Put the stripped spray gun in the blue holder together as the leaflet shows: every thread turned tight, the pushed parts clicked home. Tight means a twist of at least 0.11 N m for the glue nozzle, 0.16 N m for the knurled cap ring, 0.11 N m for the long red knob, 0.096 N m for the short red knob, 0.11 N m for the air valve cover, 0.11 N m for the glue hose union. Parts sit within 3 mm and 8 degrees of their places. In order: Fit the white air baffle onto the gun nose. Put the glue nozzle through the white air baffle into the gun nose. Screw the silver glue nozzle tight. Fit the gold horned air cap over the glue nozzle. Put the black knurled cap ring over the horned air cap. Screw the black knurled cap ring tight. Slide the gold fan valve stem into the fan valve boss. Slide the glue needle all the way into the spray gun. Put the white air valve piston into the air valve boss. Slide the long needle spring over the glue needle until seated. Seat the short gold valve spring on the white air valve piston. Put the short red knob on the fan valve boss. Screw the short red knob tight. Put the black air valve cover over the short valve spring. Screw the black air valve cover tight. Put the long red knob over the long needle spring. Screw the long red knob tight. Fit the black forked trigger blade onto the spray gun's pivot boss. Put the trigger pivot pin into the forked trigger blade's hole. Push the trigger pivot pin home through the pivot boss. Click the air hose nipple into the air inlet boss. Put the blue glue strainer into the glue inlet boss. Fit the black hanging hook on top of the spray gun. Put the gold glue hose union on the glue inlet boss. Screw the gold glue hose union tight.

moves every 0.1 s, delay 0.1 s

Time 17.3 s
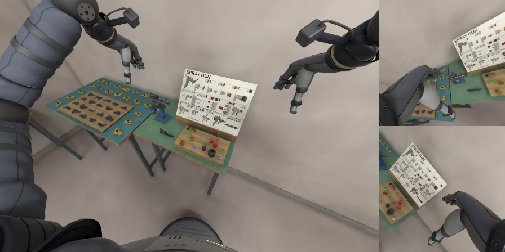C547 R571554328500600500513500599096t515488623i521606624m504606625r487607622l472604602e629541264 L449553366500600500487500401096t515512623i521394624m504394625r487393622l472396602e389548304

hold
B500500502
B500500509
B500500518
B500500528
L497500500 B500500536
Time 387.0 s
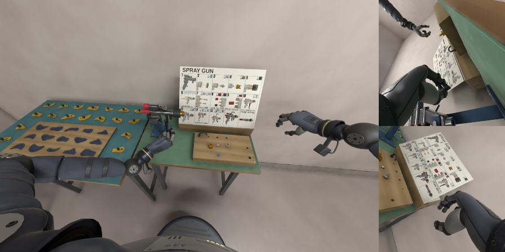C547 R604605341504591541449467579030t515524625i524569626m506569625r490540566l478539560e638557228 L473620352510500599402519510002t515463624i524446626m507445625r490458556l478458551e379581284

hold
hold
hold
L500500501502504498500
L500499501503507497500
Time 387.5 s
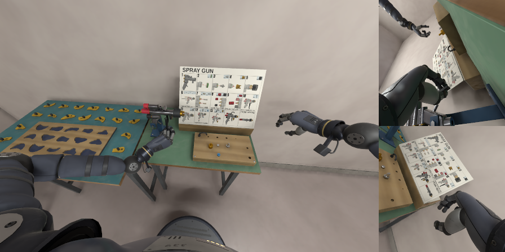C547 R604605341504591541449467579030t515524625i524569626m506569625r490540566l478539560e638557228 L473620353511500599403519511002t515463624i523446625m507445625r490458556l478458551e379581285

L500498500502506498500
L500496500
L500491500
L500487500e497492500
L500486500e497492500
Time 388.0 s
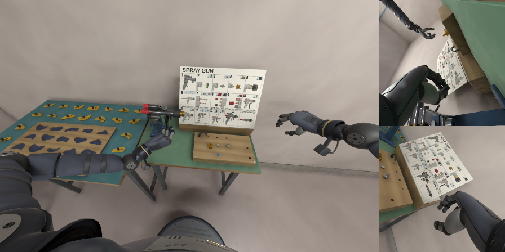C547 R604605341504591541449467579030t515524625i524569626m506569625r490540566l478539560e638557228 L473617353518497598404522518002t515463624i523446625m507445625r490458556l478458551e378579284

L500486500e497493499
L500487500
L500488500
L500492500
hold
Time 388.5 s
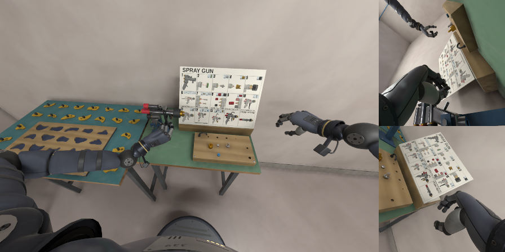C547 R604605341504591541449467579030t515524625i524569626m506569625r490540566l478539560e638557228 L473610353518498598404522518002t515463624i523446625m507445625r490458556l478458551e376575284

L500499500
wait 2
L500497500499500499500t503477490i498511496m498512494r500499500
L500495500t503474489i498512495m498513493
L500495500t504474488m498514493
L500496500m499513493
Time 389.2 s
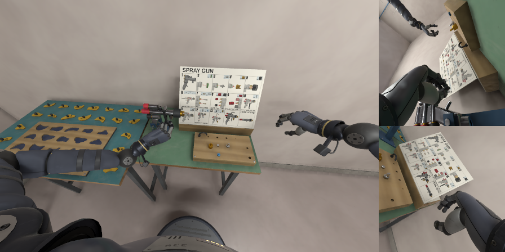C547 R604605341504591541449467579030t515524625i524569626m506569625r490540566l478539560e638557228 L473609353518498598404523518001t515462624i524446626m506446625r490457556l478458551e376575283

L500495500500499499500t504473488m500513494
L500493500t503474488m500512494
L500493500m498513493
L500491500
L500491500501500500500
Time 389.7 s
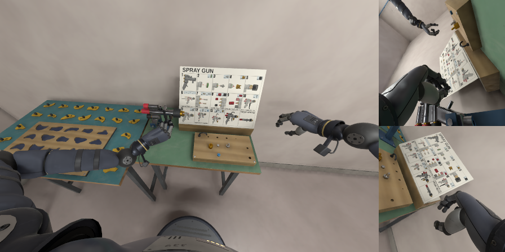C547 R604605341504591541449467580030t515524625i524569626m506569625r490540566l478539560e638557227 L473608353517499599404523517001t517462624i525446625m505445625r490457556l478458551e375574283

Lt502473488i495513494m502513493
hold
hold
hold
hold
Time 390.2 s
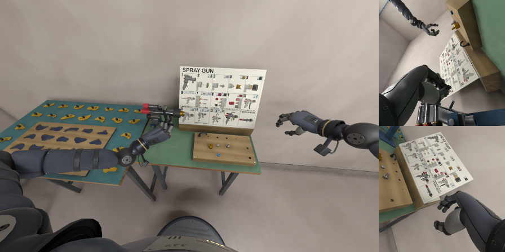C547 R605605341504591541449467580030t515524625i524569626m506569625r490540566l478539560e638557227 L473607353517499599404523517001t519462624i522446625m508446625r490457556l478458551e375574282

hold
Rt499496500i499506501m500497498
Rt499485501i497518502m499484486
Rt500473501i495526501m499476469
Rt501470499i494526498m500479460
Rt501478497i494519496m501493469
Rt500489497m501500482
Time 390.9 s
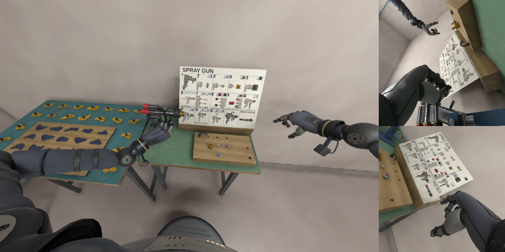C547 R605605341504591541449467580057t515499626i519596627m505545594r490540566l478539560e638557227 L473607353517499599404523517001t519462624i522446625m508446625r490457556l478458551e375574282

Rm501500491
hold
R498500499t500508501i500496501
R488504499497500501500t500515501i500489501
R476509499494499502500t500515499i500488501
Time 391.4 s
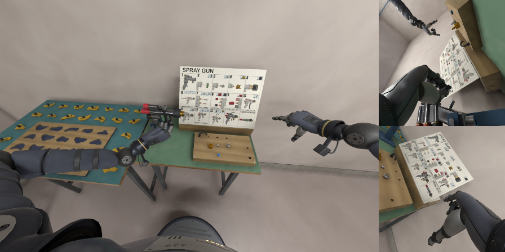C547 R604605341504591541449467580069t515490623i515604624m506543575r490540566l478539560e638557227 L473607353517499599404523517001t519462624i522446625m508446625r490457556l478458551e375574282

R465512500492498503500t500512494i500487495
R458514500491498503500t500512487i499487488
R453514499491498503500t501511484i501487483
R451513499491498504500t501510488i501490487
R450511500491498504500t501512494i501490494
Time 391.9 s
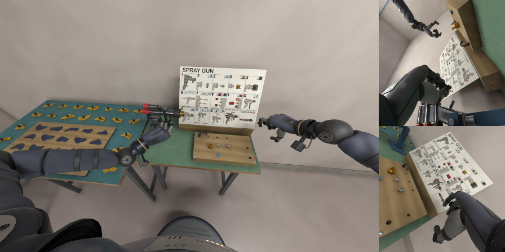C547 R585612341499596527448476582034t516513613i515580614m506543574r490540566l478539560e636565238 L473607353517499599404523517001t519462624i522446625m508446625r490457556l478458551e375574282

R450510500491498503500t501510498i501490499
R449509500491498503500t500504500i500499500
R449509500492498503500t500505498i501495498m500500498r500500498l500500498e482516536
R453509500492499503500t500501500i500495500m500501500r499500500l501500500
R457509500491499503500i500496500r500500501
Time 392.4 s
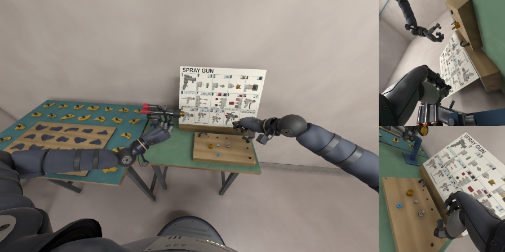C547 R556619341491599509447487584017t517525606i517571607m506543574r490540566l478539559e628576257 L473607353517499599404523517001t519462624i522446625m508446625r490457556l478458551e375574282

R463511500491498504500t500501501i500498501m500500501r500500501l500500501
R470512500492498504500t500501499i500498499
R481514500493498503500t501508497i502491496m500500498r500500497l500500498
R490516499493499502500t500501500i500498500m499500500r500500499l501500500
R496513499t501507498i501494498m500500498r500500498l501500499
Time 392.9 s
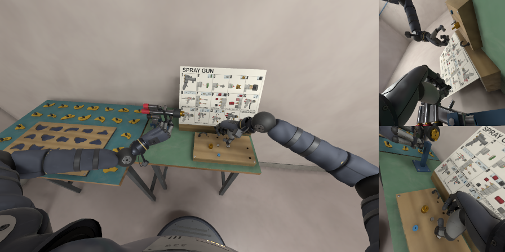C547 R538625341485599493444498583010t517529605i518563606m506544574r490540566l478539559e618583271 L473607353517499599404523517001t519462624i522446625m508446625r490457556l478458551e375574282

R499508499t500498502i499505503m500500501r500500502l500500501
Ri499504502
R500501498
hold
Rt500499500
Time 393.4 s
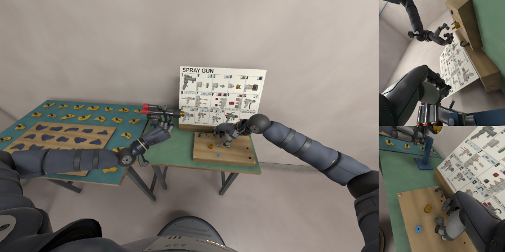C547 R537630341484598489444500583010t517530607i517565608m506544574r490540566l479539559e617585272 L473607353517499599404523517001t519462624i522446625m508446625r490457556l478458551e375574282

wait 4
R501498498
hold
hold
hold
R500507498500499500500
R501515497
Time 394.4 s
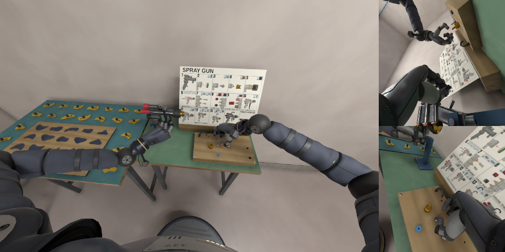C547 R537630341484598489444500583011t517529607i517565608m506544574r490540566l479539559e617585271 L473607353517499599404523517001t519462624i522446625m508446625r490457556l478458551e375574282

R501519497
R500519498t500504500i500495500
R500514498t500505500i501495500
R500507499i501494500
R501503499i501494500
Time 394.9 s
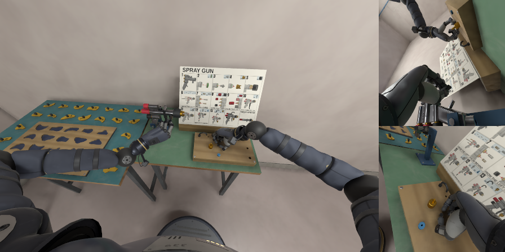C547 R537639340485598489444500583006t517532607i518562608m506544574r490540566l479539559e616588270 L473607353517499599404523517001t519462624i522446625m508446625r490457556l478458551e375574282

Rt500501500i500495500
Rt500502500
Rt500499499i500498498r500500499
Rt501502498i501496497m500500498r500500497l500500498
Rt501504497i501494496m500500497l501500497
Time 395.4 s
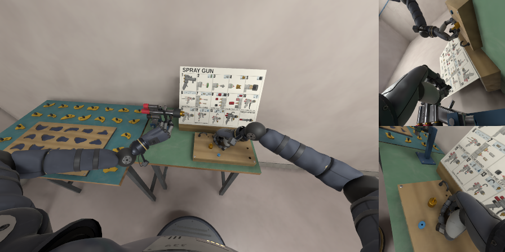C547 R537639341485598489444500583002t517534607i518557609m506544574r490540566l479539559e616589270 L473607353517499599404523517001t519462624i522446625m508446625r490457556l478458551e375574282

Ri501495497m500500497r500500497
Rt500506498i501494498m500500497r500500497l501501497
Rt500505498i501493497m500500497r500500497
Rm500500497r500500497l500500498
R500497499m500500497r500500497l500500498
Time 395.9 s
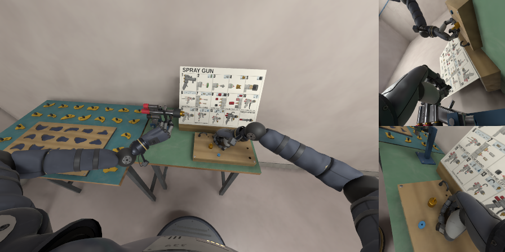C547 R537640341485598489444500583001t518534606i518556608m506544569r490540561l479540555e616589270 L473607353517499599404523517001t519462624i522446625m508446625r490457556l478458551e375574282

R500490499
R500480498m500500497r500501497l500501498
R500471498503499499500e506486503
R498465498506498497500m500500497l500501498
R495465497513495494500
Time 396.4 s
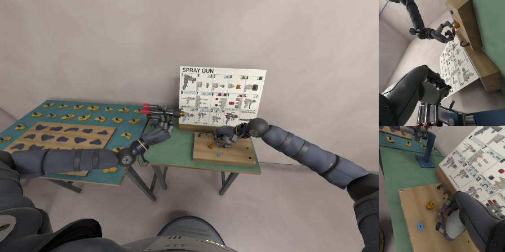C547 R537630341486599492443498582001t518534606i518556608m507544565r490541557l478541552e618583271 L473607353517499599404523517001t519462624i522446625m508446625r490457556l478458551e375574282

R490466496519492490500m500501498r499501499l500501499
R483465495522491488500
R477463495523491488500
R472462495523491489500r500502499
R467462495522491489500
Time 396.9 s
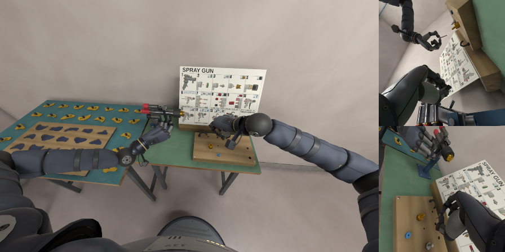C547 R529610341504596528430482569001t518534606i518556608m507545562r490542556l478542551e615580277 L473607353517499599404523517001t519462624i522446625m508446625r490457556l478458551e375574282

R462464494522491488500
R459466494522490488500
R456469493521490488500e466493532
R454473492521491489500e460491532
R451479491521491489500
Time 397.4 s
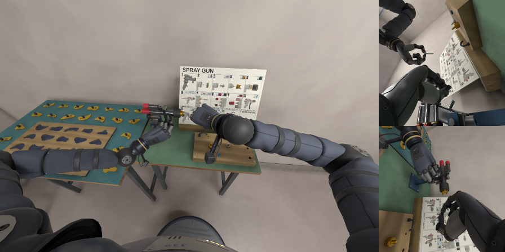C547 R510593340514577562416477548001t518534606i518556608m507545562r490543556l478542551e602578290 L473607353517499599404523517001t519462624i522446625m508446625r490457556l478458551e375574282

R450485490520490488500
R451491490520490488500
R453496491519491488500e457494517
R458502493518492489500e462495512
R465506497517492489500e471495508
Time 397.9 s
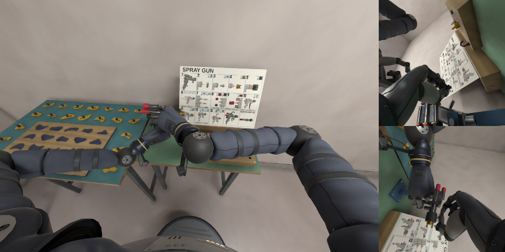C547 R481585337514541590404485522001t518534606i518556608m507545562r490543556l478542551e573574305 L473606353517499599404523517001t519462624i522446625m508446625r490457556l478458551e375573282

R477507503515493489500
R487506509512495491500
R495503510507497495500
R500501507
R501499504
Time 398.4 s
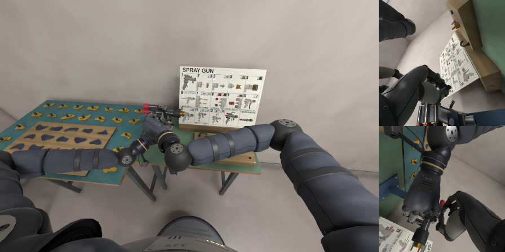C547 R471587341511519598401497511001t518534606i518556608m507545562r490543556l478542551e569573306 L473607353517499599404523517001t519462624i522446625m508446625r490457556l478458551e375574282

hold
hold
hold
R502499499501499500500
R503499500
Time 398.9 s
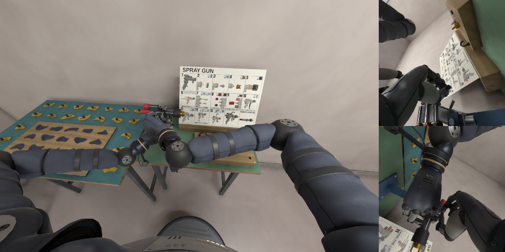C547 R471587342510520598401496511001t518534606i518556608m507545562r490543556l478542551e569572306 L473607353517499599404523517001t519462624i522446625m508446625r490457556l478458551e375574282

R502499501
hold
R501499500
hold
hold
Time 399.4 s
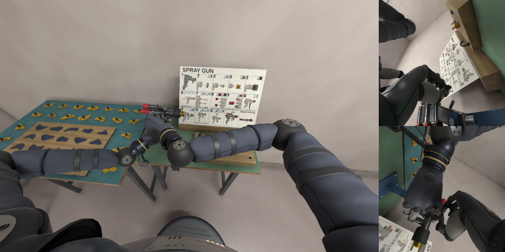C547 R472587343509519598401497510001t518534606i518556608m507545562r490543556l478542551e570572306 L473607353517499599404523517001t519462624i522446625m508446625r490457556l478458551e375574282

hold
R500499499
R499500499
R499499500
R500499501
R501499501
R501499501
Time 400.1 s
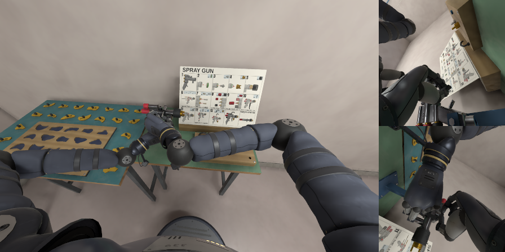C547 R472587344510519598401497510001t518534606i518556608m507545562r490543556l478542551e570572306 L473607353517499599404523517001t519462624i522446625m508446625r490457556l478458551e375574282

hold
hold
R501499499
hold
hold
hold
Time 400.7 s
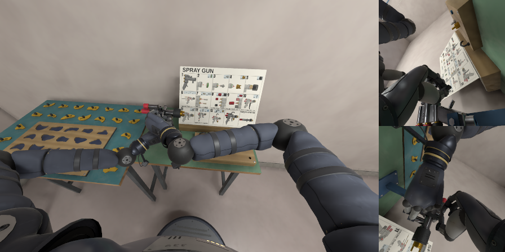C547 R472587344509519598401497510001t518534606i518556608m507545562r490543556l478542551e570572306 L473607353517499599404523517001t519462624i522446625m508446625r490457556l478458551e375574282

R500499501
R500499504
R501499505
R501499505t499504498
R501499506
R502499507
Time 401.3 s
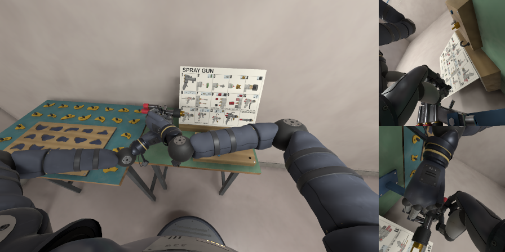C547 R472587347509519598401496510001t518534606i518556608m507545562r490543556l478542551e571572306 L473607353517499599404523517001t519462624i522446625m508446625r490457556l478458551e375574282

R502499506
R501499504
R502499505
hold
hold
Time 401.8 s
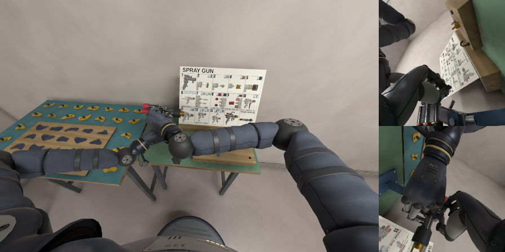C547 R472587349509519598401496510001t517534606i519556608m507545562r490543556l478542551e571572306 L473607353517499599404523517001t519462624i522446625m508446625r490457556l478458551e375574283

hold
R501499500
R502500498t500503499i501495497
Rt500501500i500498499
R501499499t500499500i500501500
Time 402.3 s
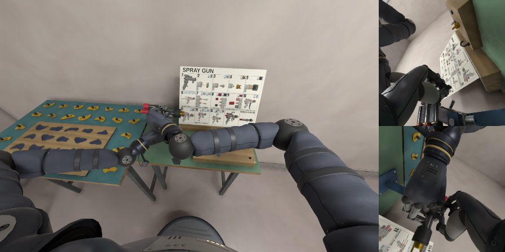C547 R472587348509519598401497510001t517534606i518557608m507545562r490543556l478542551e571572306 L473607353517499598404523517001t519462624i522446625m508446625r490457556l478458551e375574282

Rt500498500i500502500
Rt500496501i500503500
Rt500496501
Rt500498500i499503500m500500501
Rt500501500i499503500m500499505r500499502l500499501
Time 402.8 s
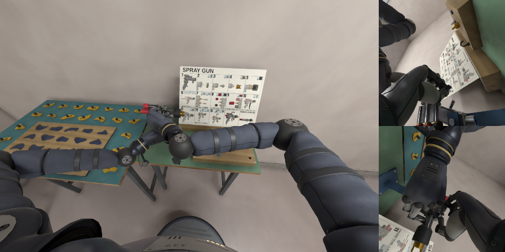C547 R472587348510519598401497510007t517530607i518560608m507545562r490543556l478542551e571572306 L473607353517499598404523517001t519462624i522446625m508446625r490457556l478458551e375574282

R500499497m500498507r500498506l501498505
R500500492m500498508r500498505l500498504e500497501
R500500488500499500500m500500506r500499507l501498506
R500499491m500501504
Rm500500502r500499504l501500504
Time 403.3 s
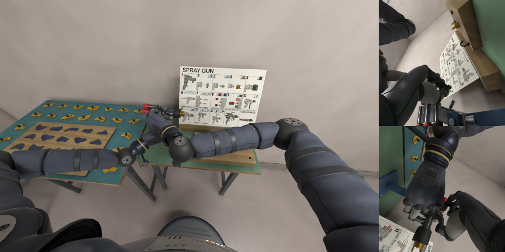C547 R472587345509519598401497510006t517532606i518563608m507543573r490541564l479539558e571571306 L473607353517499599404523517001t519462624i522446625m508446625r490457556l478458551e375574282

Rm500500502r500500502l500500502
Rt501504500i501496500
Rt501505500i501495500
Ri500495500
Rt500502500i500495500
Ri501495500
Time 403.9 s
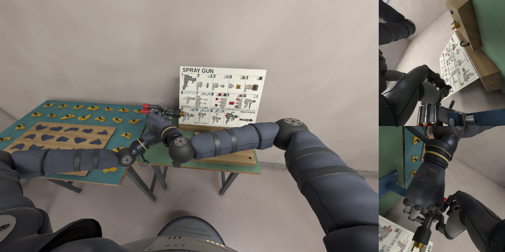C547 R472587345509519598401497510000t518536607i518558608m507543574r490540566l478539560e571571306 L473607353517499598404523517001t519462624i522446625m508446625r490457556l478458551e375574282

Rt500501500i501495500
Rt500502500i501495500
Rt500503500
R501499499t500504500
R502499502t500505499
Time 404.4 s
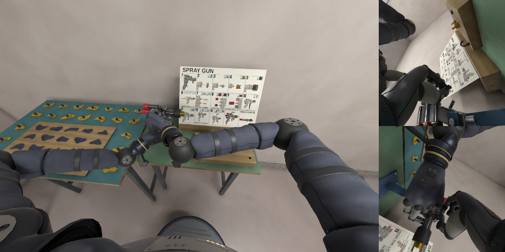C547 R472587345509519598401497510000t518538607i520551609m507543574r490540566l478539560e571571306 L473607353517499598404523517001t519462624i522446625m508446625r490457556l478458551e375574282

R502499505t500501499i500499499
R501498506t500502498i500496497m500500498r500500499l501500499
R501498508t501504497i501494496m500500497r500500497l501500497
R502500509t501506498i501494497m500500497
R503500511m500500497r500500497l501500497
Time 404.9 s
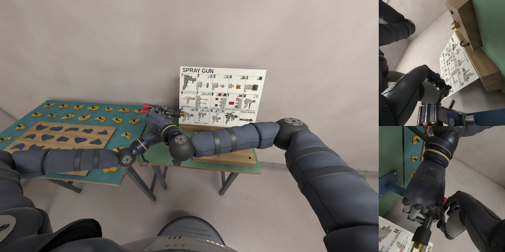C547 R472587347508519598400497509000t518539605i519551607m507543573r490540565l479539558e571571306 L473607353517499599404523517001t520462624i522446625m508446625r490457556l478458551e375574283

R504500513m500500497r500500497l501501497
R504499514m500500497
R504499516m500500497r500500497l500500498
R503500515m500500497l500500498
Rm500500497r500501497l500500498
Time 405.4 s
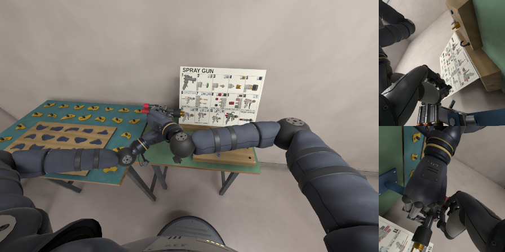C547 R472587350508519598400496509000t518540605i519550607m507543568r490540560l479540554e572571306 L473606353517499598404523517001t520462624i522446625m508446625r490457556l478458551e375574283

Rm500500497l500501498
R503500504
R502500500m500501498r499501498l500501499
Rl500501499
Rr500501499
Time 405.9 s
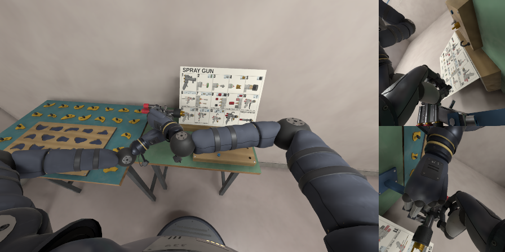C547 R472587350508519598400497509000t517541605i519550607m507544564r490542557l479541551e572571306 L473606353517499598404523517001t520462624i522446625m508446625r490457556l478458551e375574282

Rm500501499r500502499
hold
L500496501t499479492i499511496m498510495
L500498501t499493498i500504499m499503499
L500500501t500501500i500499500m500499500
L500501501t499502500i499498500m500498500
Lt499502499i500496499m500497499
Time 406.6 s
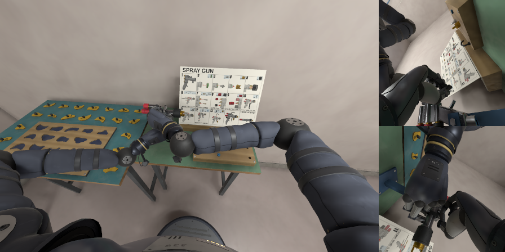C547 R472587350508519598400497509000t517541605i519551608m507545563r490543556l478541551e572571306 L473606353517497598404523517004t521464625i523446626m508444626r490457556l478458551e375574283

Lt499503500i500496500m500496500
Lt497508500i500491500m500490500r500501502l500501504
Lt496505501i501493501m500490500r500502506l500501503
L500503498t496503500i501495500m499492499r500501505l501502506
L500503494m498495500l500501503
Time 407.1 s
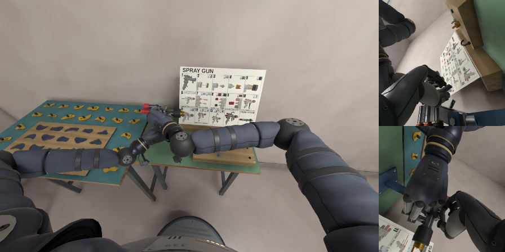C547 R472587350509519598400497509000t517541605i519551608m507545563r490543556l478541551e572571306 L473606354517498599404523517021t517471625i523436625m508434625r490459560l478459554e375574283

Rt500501500i500498499l500501500 L499504489m498501501r500500502l500500503
R501499501t501500500i500499499m500499502r500499502l500500501 L498505485t499500500m499503501r500500502l500500502
Rm500499503r500499503l501499502 L498505484
Rt500500499m500499504r500499503l501499503 L499504489r500500502
Rr500499502 Lm500501500l501500501
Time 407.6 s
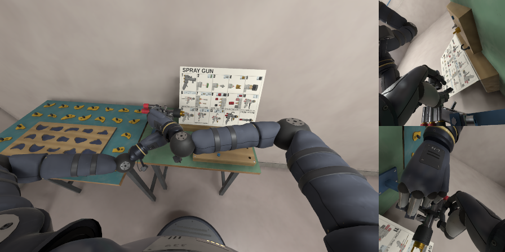C547 R473587350509519598401497509000t518540605i519551608m507544564r490542557l478541552e572571306 L472608347517498599404523517022t515471624i523435625m506434626r490459563l478460558e374574281

R501500501m500500502r500499502l500500502 Lr500500502
Lr500501501
Rt501502499i501498499m499500501l500499501 L500500498499501499500t500504500i501496500m500496500r500501501
Rt501505498i501495497m499500500r500500499l501500499 L496504489497503493500i501495500
Rm500500498r500501498l500501498 L489507481495504487500
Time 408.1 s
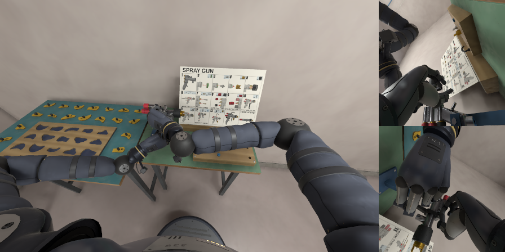C547 R473587350509519598401496509000t518540605i520551607m506544567r490541560l478540555e572571306 L471610344519500598406528518027t515474625i524432625m506432626r490460566l479461559e373574279

Rt501505498m500500497r500501497 L476505483492506482500
Rt501506498i501494497l500501498 L464500489488507480500
Rm500501498r500501498 L455492499486508481500
L452484506485508482500
Rt501503499i501498498m500500501r500500501l501499501 L453481510485508485500
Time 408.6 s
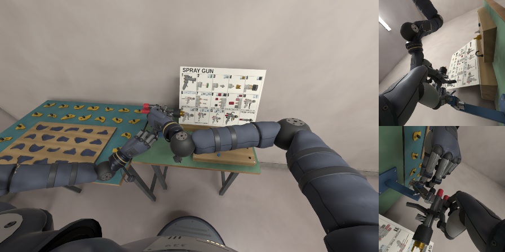C547 R473587350509519598401497509000t517540605i519551607m506545564r490543557l478542552e572571306 L455609340532511594421558520030t515475625i524430625m506431626r490460566l479461559e368568270

R501500499t501500500i500503500m500501504r499500504l501497503 L457481511486508487500
R504503491502499501500t500491502i498512500m500497507r500496506l501498507 L463483509486508489500
R510507482504497501500t500490503i498512501m500499508r500498507 L469487506487508491500
R523513483504496501500t500492501m500498505l500500504e527509490 L482492503492505494500
R536517490504496501500m500500502r500500502l500500502e540507485
